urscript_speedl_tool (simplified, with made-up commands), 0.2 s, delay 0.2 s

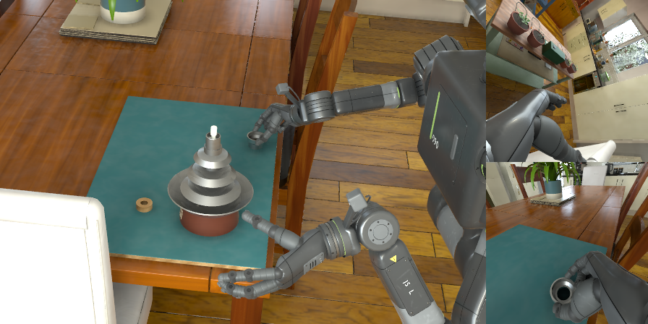R 113 1140 1848, -61 79 -6, -11 0 99, 31, tips 15 13 125, 15 74 126, 6 44 74, -10 40 66, -21 39 59. L 44 827 992, -95 1 31, 28 -40 87, 96, tips 15 12 123, 21 -106 124, 4 -106 125, -13 -107 122, -28 -104 102. Base. Camera 1958, 4 55 83, 100 -6 0

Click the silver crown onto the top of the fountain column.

right: speedl(in_tool([0.000, 0.000, 0.000, 0.00, 0.00, 0.00]), a=5)
right: rq_move(216)
right: set_thumb([0.002, 0.060, -0.015])
right: set_index([0.006, -0.052, -0.016])
right: set_middle([0.000, 0.000, -0.010])
right: set_ring([0.000, 0.000, -0.010])
right: set_little([0.004, 0.000, -0.012])
left: speedl(in_tool([0.000, 0.000, 0.000, 0.00, 0.00, 0.00]), a=5)
left: rq_move(0)
left: set_thumb([0.000, 0.000, 0.000])
left: set_index([0.000, 0.000, 0.000])
left: set_middle([0.000, 0.000, 0.000])
left: set_ring([0.000, 0.000, 0.000])
left: set_little([0.000, 0.000, 0.000])
set_base([0.000, 0.000, 0.00])
